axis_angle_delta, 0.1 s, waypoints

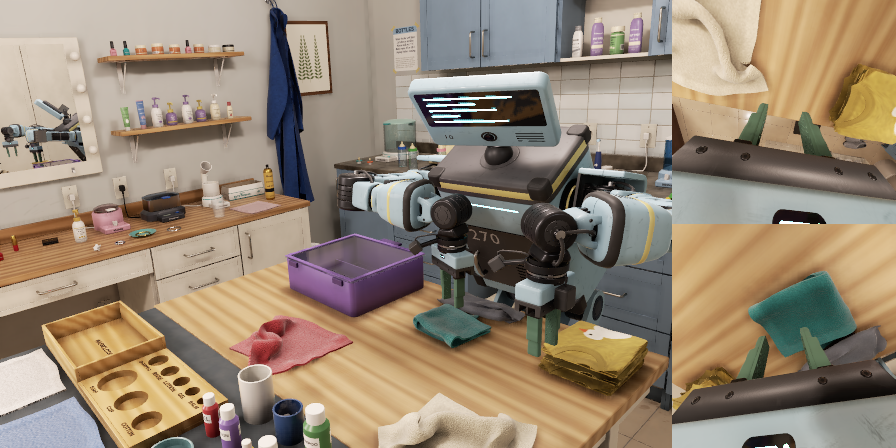R 397 58 102, -1 0 -100, -38 -93 1, 45. L 526 353 148, 1 0 -100, -100 1 -1, 44. Base. Camera 1304 771 619, -61 -75 -27, -76 64 -7

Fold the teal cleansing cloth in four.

right position: -0.7 0.6 -1.4; rotation: 0.00 0.00 1.00 8.0; gripper: 4.6
left position: 0.0 -0.1 -0.1; rotation: 0.04 0.50 0.86 0.5
base: 0.0 0.0 0.0
